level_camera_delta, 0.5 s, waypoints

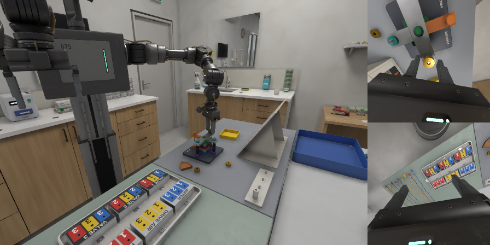R -342 78 423, 0 100 0, 80 0 60, 110. L 141 353 866, 0 100 0, -38 0 93, 42. Camera 465, -1 33 94, 100 3 0

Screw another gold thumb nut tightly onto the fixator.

R500500500 L508478493500474500506
